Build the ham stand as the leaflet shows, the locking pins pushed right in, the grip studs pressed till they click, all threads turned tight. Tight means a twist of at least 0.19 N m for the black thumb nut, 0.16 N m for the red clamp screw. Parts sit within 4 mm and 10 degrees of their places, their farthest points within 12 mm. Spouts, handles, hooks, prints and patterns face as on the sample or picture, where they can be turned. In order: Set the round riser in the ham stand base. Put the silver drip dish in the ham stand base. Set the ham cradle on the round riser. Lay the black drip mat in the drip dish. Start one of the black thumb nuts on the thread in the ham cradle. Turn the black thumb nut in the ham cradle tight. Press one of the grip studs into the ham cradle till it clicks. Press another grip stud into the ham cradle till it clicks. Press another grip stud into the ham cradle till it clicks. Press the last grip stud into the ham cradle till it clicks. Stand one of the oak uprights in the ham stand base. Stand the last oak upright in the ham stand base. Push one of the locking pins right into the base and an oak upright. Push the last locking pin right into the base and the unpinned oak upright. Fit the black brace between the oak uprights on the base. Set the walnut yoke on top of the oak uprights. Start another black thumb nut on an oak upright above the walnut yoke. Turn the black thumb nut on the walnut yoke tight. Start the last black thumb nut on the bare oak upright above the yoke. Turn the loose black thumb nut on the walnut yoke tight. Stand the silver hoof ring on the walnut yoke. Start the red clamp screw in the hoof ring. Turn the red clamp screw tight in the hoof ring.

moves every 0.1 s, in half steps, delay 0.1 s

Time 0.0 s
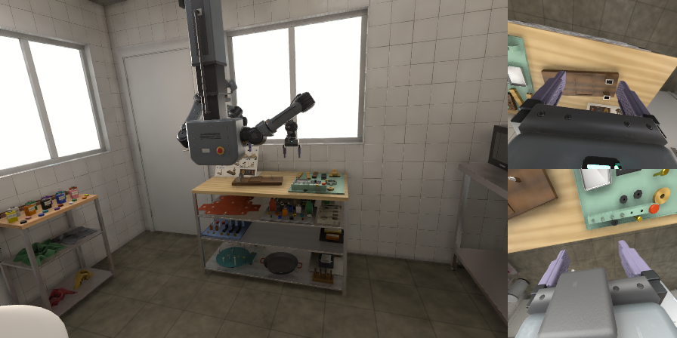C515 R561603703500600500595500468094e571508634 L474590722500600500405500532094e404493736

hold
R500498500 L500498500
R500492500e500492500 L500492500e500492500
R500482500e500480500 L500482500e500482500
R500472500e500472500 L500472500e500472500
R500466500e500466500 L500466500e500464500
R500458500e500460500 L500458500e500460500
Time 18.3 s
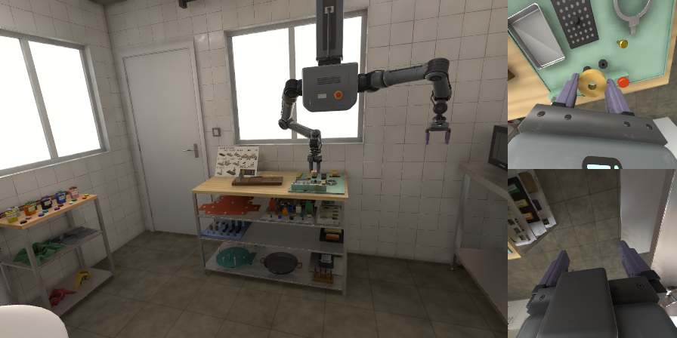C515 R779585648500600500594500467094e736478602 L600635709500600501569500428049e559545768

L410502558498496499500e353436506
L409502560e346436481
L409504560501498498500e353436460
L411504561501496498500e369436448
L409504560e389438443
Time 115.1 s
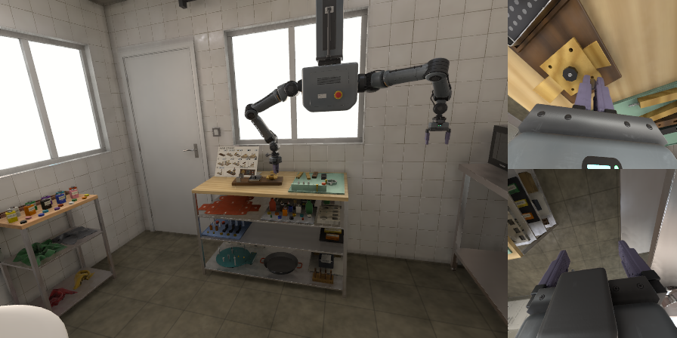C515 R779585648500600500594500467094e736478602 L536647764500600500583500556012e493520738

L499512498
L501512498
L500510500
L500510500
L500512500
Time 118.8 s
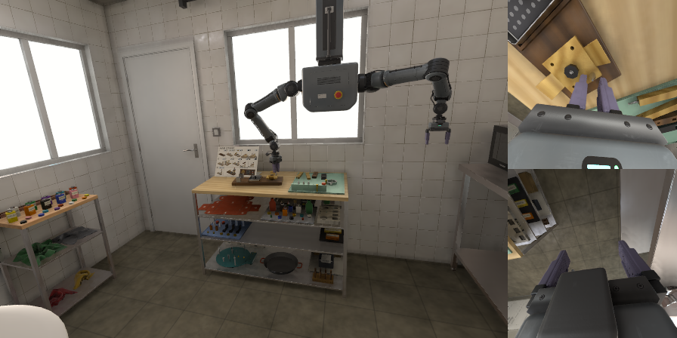C515 R779585648500600500594500467094e736478602 L536643763500600500583500556023e493518738

L528460452500492500500
L540478430500488500500
L547492419500484500500
L552500415500484500500
L553506413498486499500
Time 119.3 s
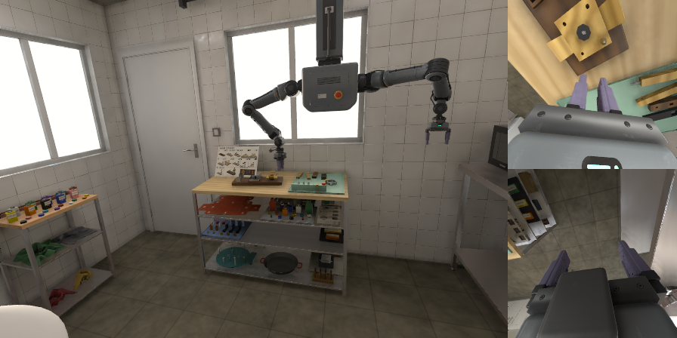C515 R779585648500600500594500467094e736478602 L545635747500600500576500565023e490512737

L551508412498486499500
L550508414500484500500
L550508414500484500500
L551510412500484500500
L550510414500486500500
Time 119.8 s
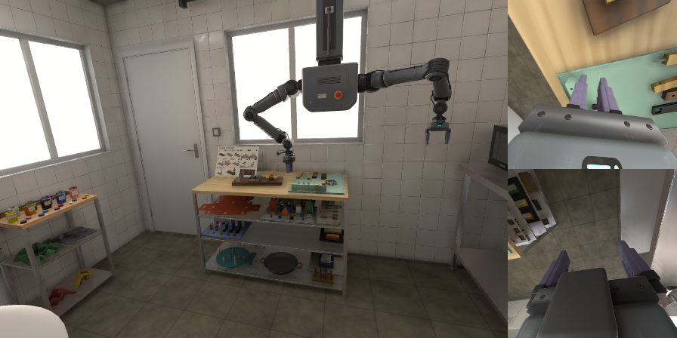C515 R779585648500600500594500467094e736478602 L559637723500600500566500575023e492522729

L550510416500486500500
L543510425501486498500
L536512437501490498500
L523518461502494501500
L513520483502496501500
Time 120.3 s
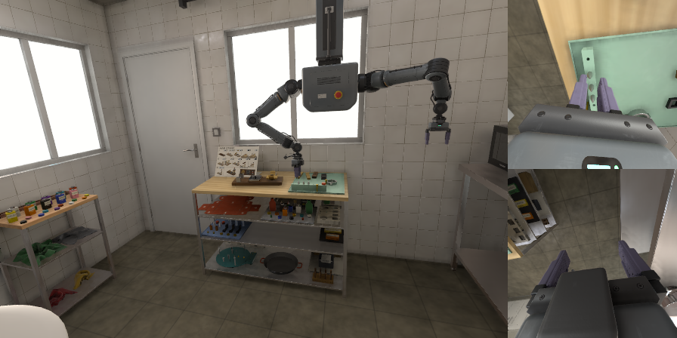C515 R779585648500600500594500467094e736478602 L571640703500600499557500582023e496534719

L503514497
L500504500
hold
hold
L500512500
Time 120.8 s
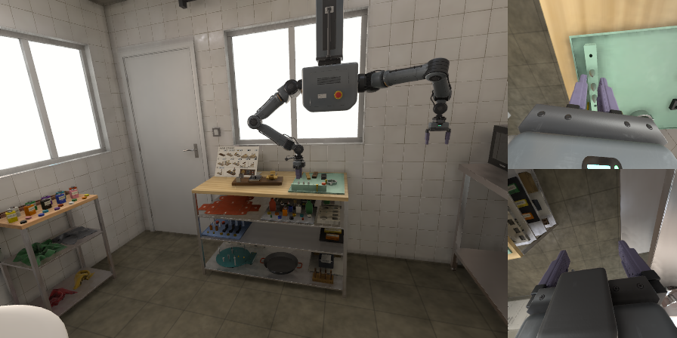C515 R779585648500600500594500467094e736478602 L572642702500600500556500583023e498537717

L500526500
L500536500
L498540501
L498536499
L500526500
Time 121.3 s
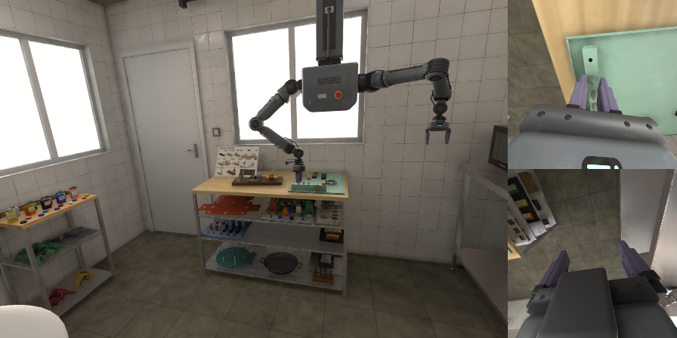C515 R779585648500600500594500467094e736478602 L572651702500600500556500583023e501540715

L500512500
hold
hold
L500500500500500500478
hold
hold
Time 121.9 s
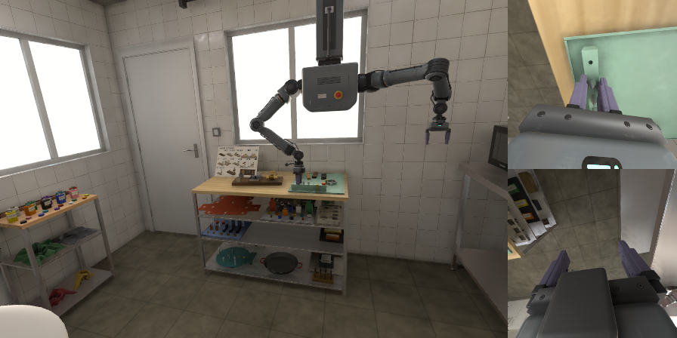C515 R779585648500600500594500467094e736478602 L572653702500600500556500583023e502542715

hold
hold
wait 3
L500482500
L499466502
L491462512500494500500
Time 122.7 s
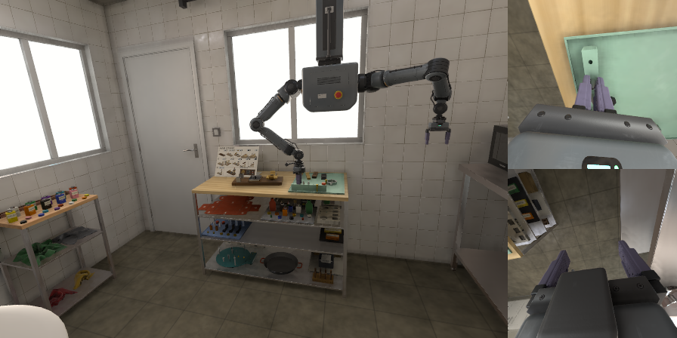C515 R779585648500600500594500467094e736478602 L572652702500600500556500583012e501541715

L481466524500488500500
L466472541500478500500
L456480556498470499500
L447486564498466499500
L444486568499464502500
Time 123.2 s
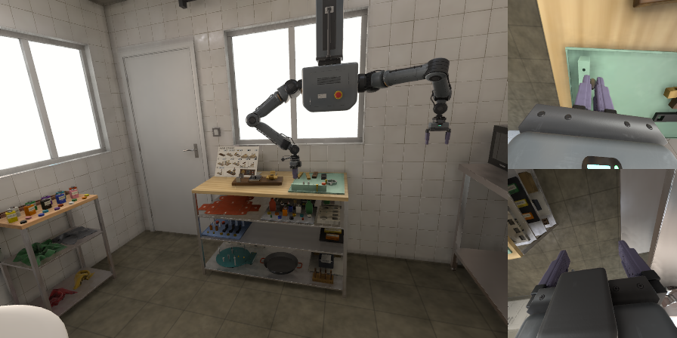C515 R779585648500600500594500467094e736478602 L565643710500600500542500591012e495531719

L444484568499464502500
L446484568500464500500
L446486570500464500500
L446486568500464500500
L446486570500464500500
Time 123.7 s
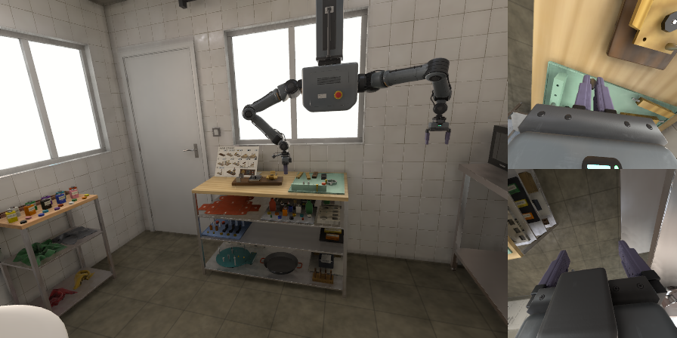C515 R779585648500600500594500467094e736478602 L550639729500600500509500600012e489518727

L444486570500464500500
L446486568500464500500
L446488568500462500500
L446492568500464500500
L444496568499464502500
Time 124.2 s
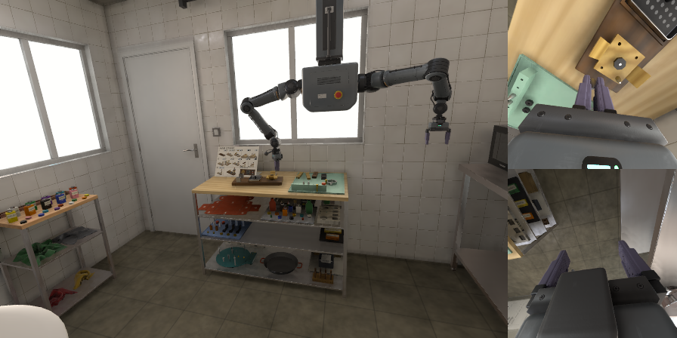C515 R779585648500600500594500467094e736478602 L535635748500600500475500597012e487507734

L450506563499468502500
L456516554500472500500
L465532544500476500500
L471544538502480501500
L485546519502488501500
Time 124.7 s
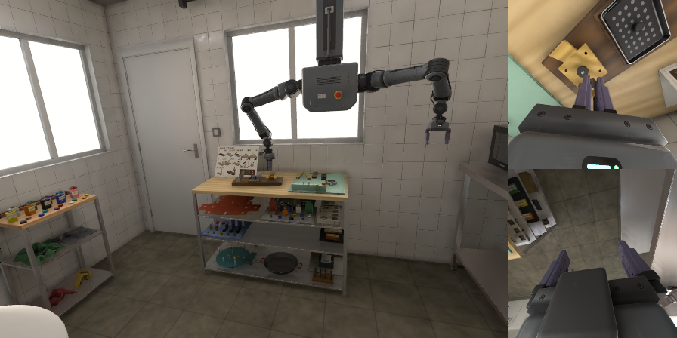C515 R779585648500600500594500467094e736478602 L522638764500600499448501585012e488508735

L495536505
L500520500
hold
hold
L500500500
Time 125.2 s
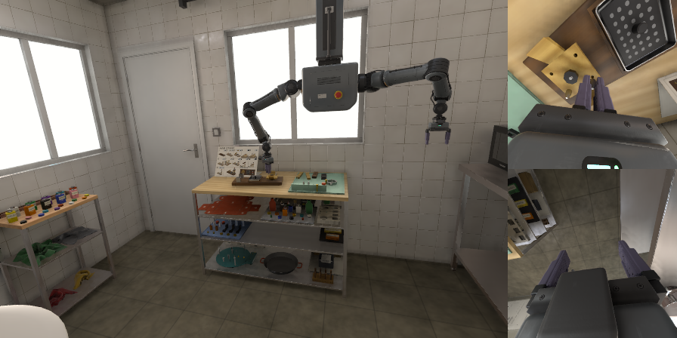C515 R779585648500600500594500467094e736478602 L520646767500600500444500583012e490516733

hold
L502504501
L502510501
L502512501
L502512501
L500510500
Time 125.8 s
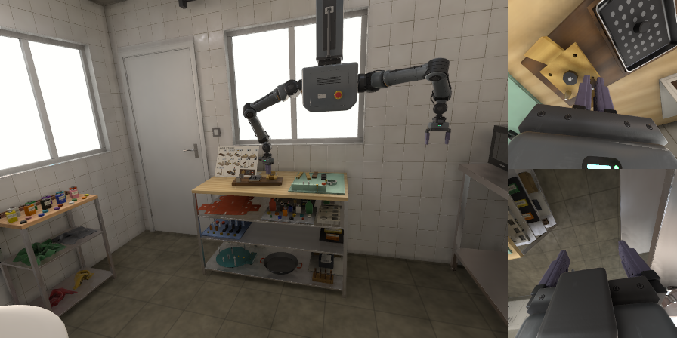C515 R779585648500600500594500467094e736478602 L520648767500600500444500583012e491518733

L500510500
L500510500
L500512500
L500512500
L500510500
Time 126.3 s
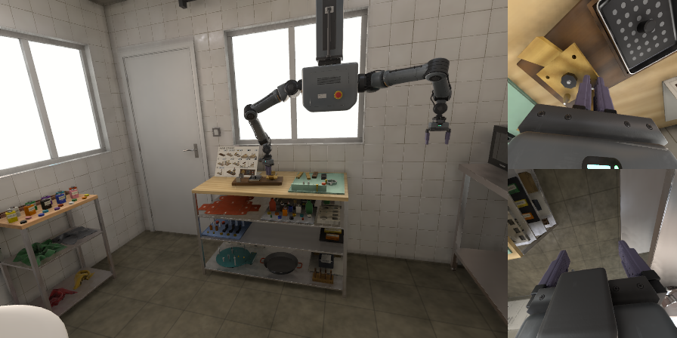C515 R779585648500600500594500467094e736478602 L520651767500600500444500583012e492521732

L500500500
hold
hold
hold
hold
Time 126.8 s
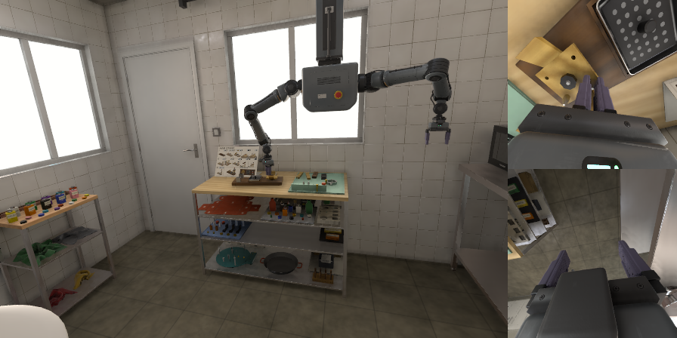C515 R779585648500600500594500467094e736478602 L520651767500600500444500583012e492521732

hold
L500502500
L500506500
L500510500
L500516500
L500520500500500500500
L500524500
L500524500
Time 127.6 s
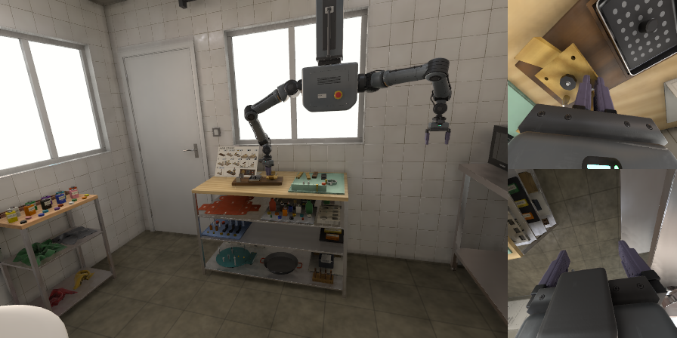C515 R779585648500600500594500467094e736478602 L520652767500600500444500583012e492522732

hold
hold
L500512500500500500500
L500502500500500500511
hold
L500502500
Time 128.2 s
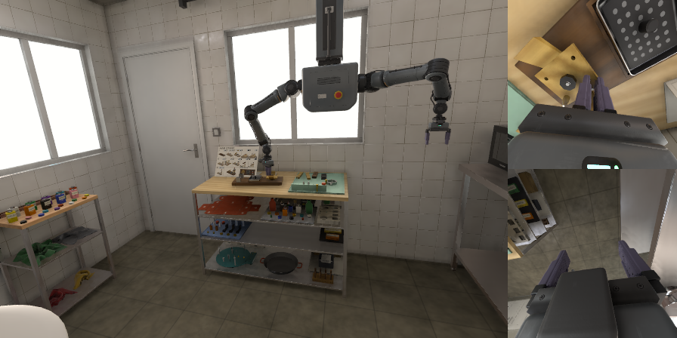C515 R779585648500600500594500467094e736478602 L520652767500600500444500583012e492522732

hold
hold
hold
hold
L497502505500500500500
hold
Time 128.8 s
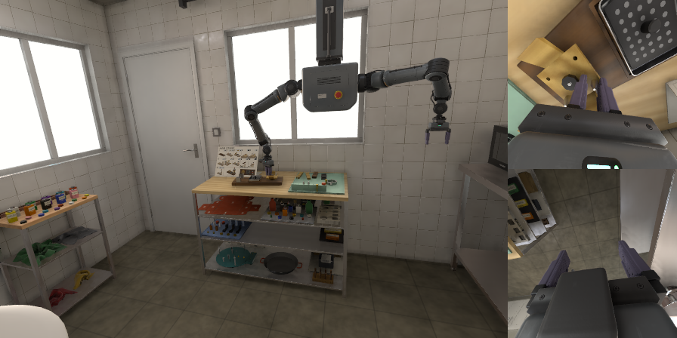C515 R779585648500600500594500467094e736478602 L521652766501600499444501583022e492522732

hold
L497482505
L497462505
L500440500
L506432491500502500500
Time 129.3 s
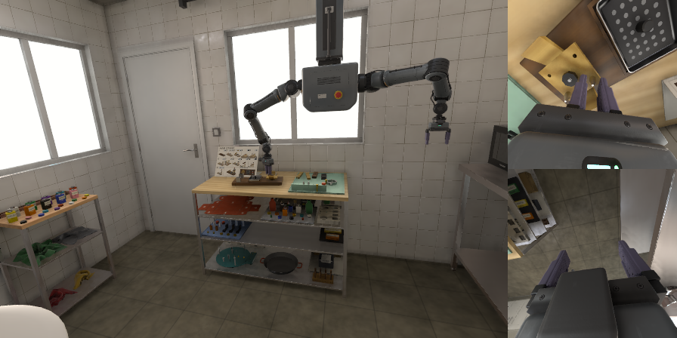C515 R779585648500600500594500467094e736478602 L520648767501600500444501583023e491518733

L524442471500506500500
L545460450500508500500
L560480431500510500500
L567494423500512500500
L572502418500514500500
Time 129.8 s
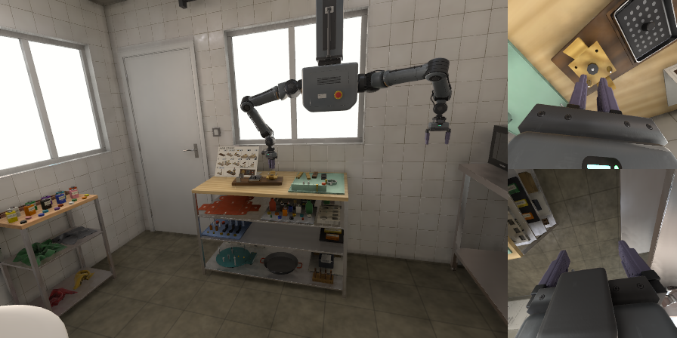C515 R779585648500600500594500467094e736478602 L529635757500600500449500586023e487505735

L571506420500514500500
L569508419500514500500
L571508422500514500500
L571508420500514500500
L571508420500514500500
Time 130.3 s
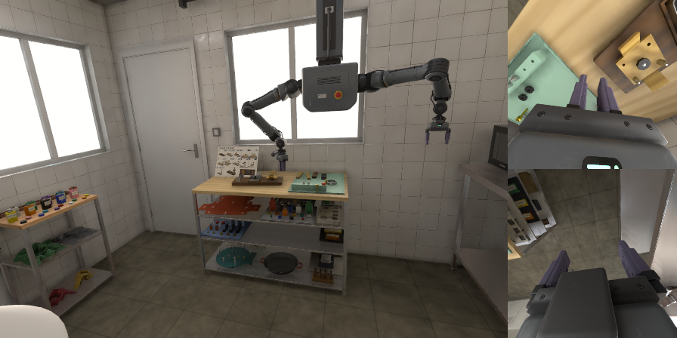C515 R779585648500600500594500467094e736478602 L548636735500600500460500592023e488516728

L569508419500514500500
L571508422500514500500
L569510421500514500500
L569510421500512500500
L561510429500512500500
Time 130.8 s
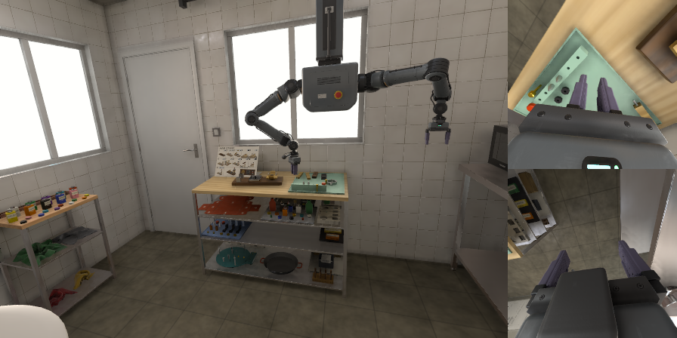C515 R779585648500600500594500467094e736478602 L568638713500600500473500596023e494531716

L553512442502510501500
L535516464502506499500
L517520482501504498500
L503514495
hold
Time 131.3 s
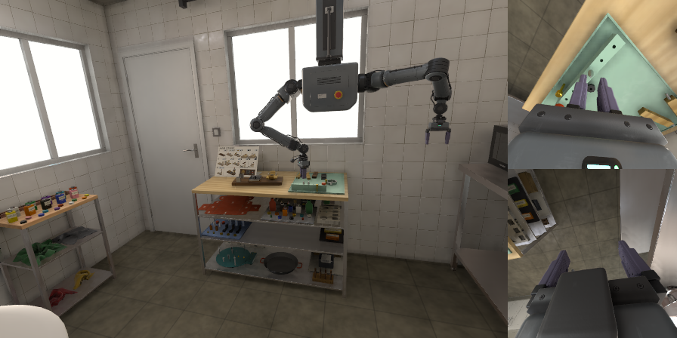C515 R779585648500600500594500467094e736478602 L579642700500600500481500598023e502542712

hold
L499500502
L500502500
L500512500
L500522500
L500534500
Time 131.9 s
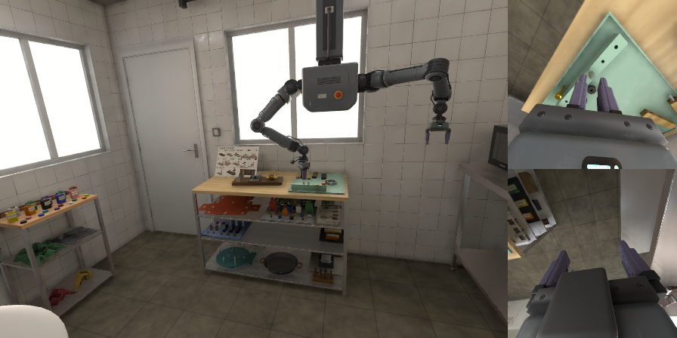C515 R779585648500600500594500467094e736478602 L580645700500600500481500598023e503543712

L501540498
L501534498
L500524500
L500512500
hold
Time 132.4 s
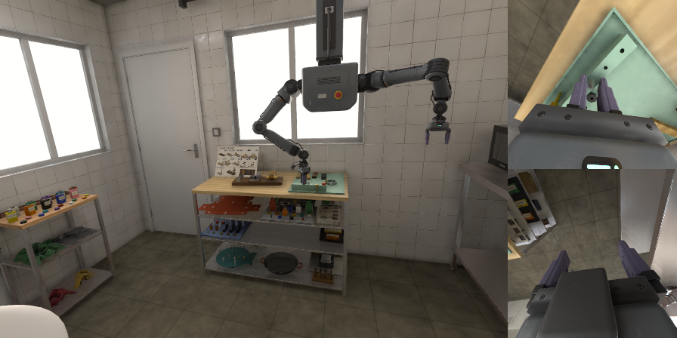C515 R779585648500600500594500467094e736478602 L580653699500600500481500598023e506546710

hold
L500500500500500500478
hold
hold
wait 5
L500482500
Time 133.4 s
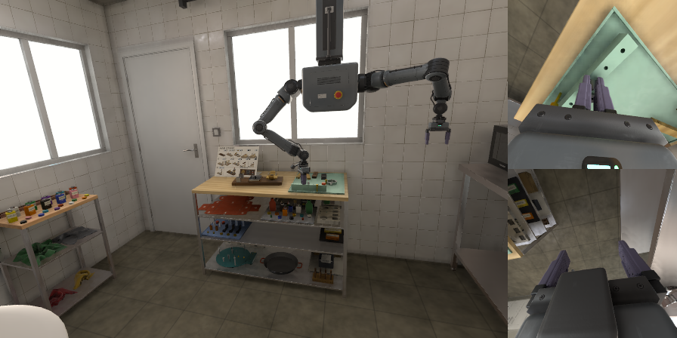C515 R779585648500600500594500467094e736478602 L580653699500600500481500598012e506547709

L499464502
L492458508500498500500
L483460518500496500500
L464472540500490500500
L446488560500486500500
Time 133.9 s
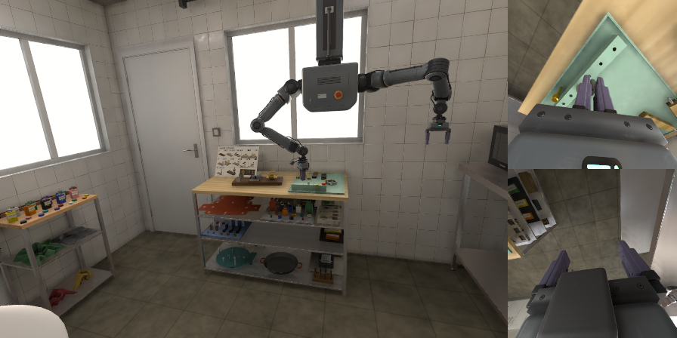C515 R779585648500600500594500467094e736478602 L578645701500600500479500598012e502542711

L435496572500484500500
L430498576500482500500
L429498580499482502500
L429498580499482502500e478454544
L429498578500482500500
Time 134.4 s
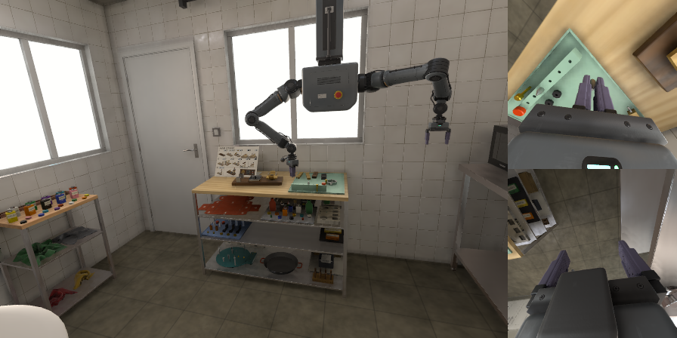C515 R779585648500600500594500467094e736478602 L561643720500600501464499593012e493529717

L429498580500484500500
L429500578500484500500
L432500577500482500500
L438502570500484500500
L448506561500486500500
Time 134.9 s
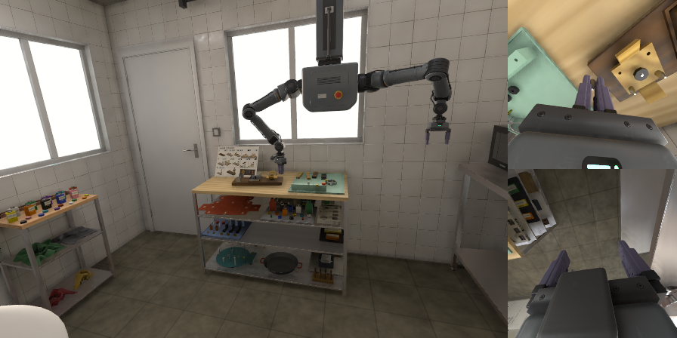C515 R779585648500600500594500467094e736478602 L541643742500600500450500586012e489517727

L465516538
L483520518500496500500
L497514505
L499506502
hold
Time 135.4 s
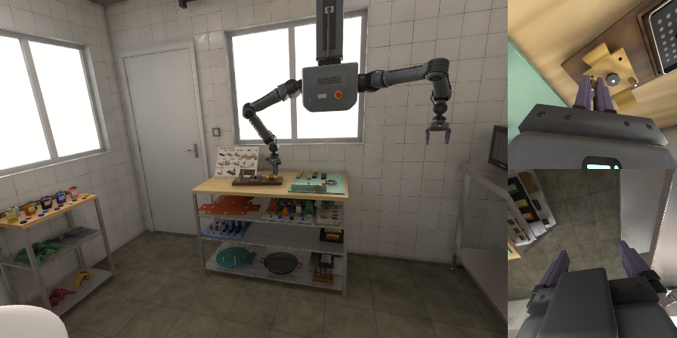C515 R779585648500600500594500467094e736478602 L533646751500600500443500582012e489518728

hold
hold
L501504498
L501508498
L501512498
L501512498
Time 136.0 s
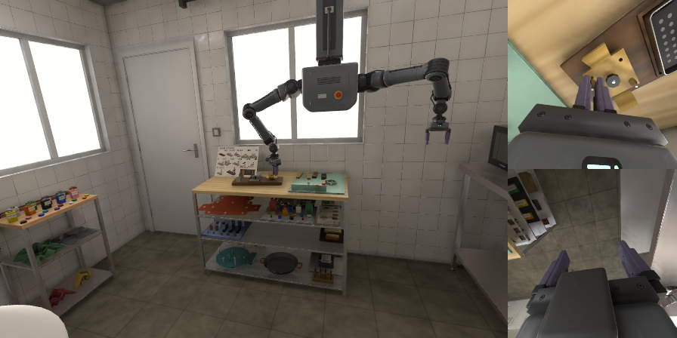C515 R779585648500600500594500467094e736478602 L533647751500600500444500583012e490519728

L500510500
L499510502
L502512501
L502512501
L500512500
